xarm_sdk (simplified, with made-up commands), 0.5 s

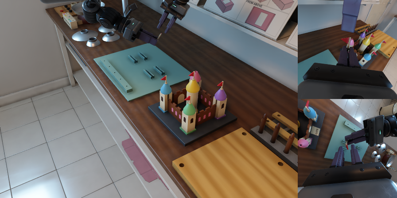R 284 194 307, -41 20 -89, -74 49 45, 24. L 245 204 249, 83 -39 -40, -43 -90 -1, 9. Base. Camera 67 -816 748, 11 78 -61, 98 -17 -4
right.set_servo_cartesian([283.9, 194.4, 306.8, 152.9, -3.1, -121.8])
right.set_gripper_position(216)
left.set_servo_cartesian([245.5, 203.7, 249.3, -179.1, -66.3, -26.2])
left.set_gripper_position(79)
base.move(0.0, 0.0, 0.0)

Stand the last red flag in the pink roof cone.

right.set_servo_cartesian([272.9, 200.2, 277.8, 148.8, -1.9, -119.2])
left.set_servo_cartesian([245.3, 203.8, 249.3, -179.1, -66.3, -26.2])
left.set_gripper_position(60)
base.move(-0.1, 0.0, 0.0)
